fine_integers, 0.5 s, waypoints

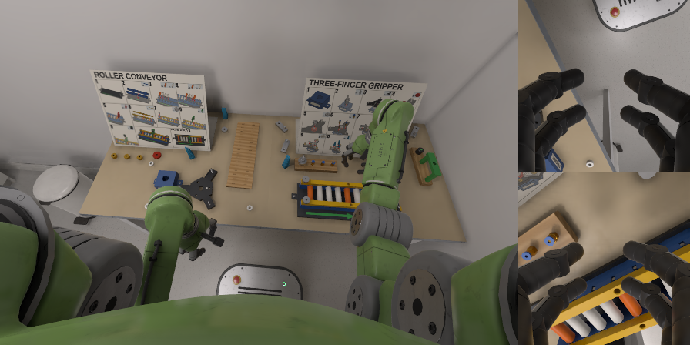R 529 -312 105, 0 0 -100, -50 -87 0, 33, tips 19 -25 146, 18 25 147, -18 24 146, -18 -25 147. L 216 179 150, 0 0 -100, -94 35 0, 33, tips 19 24 146, 18 -25 146, -18 -24 146, -18 24 147. Base. Camera 96 5 803, 47 4 -88, 8 -100 0
52875,-31207,10529,-30309,8100,-1,3317,1856,-2451,14634,1842,2465,14681,-1842,2417,14646,-1842,-2472,14696,21591,17922,15024,-17907,25800,-51,3320,1876,2443,14650,1842,-2477,14647,-1842,-2423,14612,-1842,2432,14654,0,0,0

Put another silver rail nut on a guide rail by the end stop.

56235,-39291,6156,-30362,8139,-16,3286,1856,-2459,14632,1842,2475,14676,-1842,2396,14636,-1842,-2460,14701,21617,17863,15017,-17906,25796,-45,3366,1875,2440,14653,1842,-2505,14637,-1842,-2448,14619,-1842,2396,14663,-45,-95,8
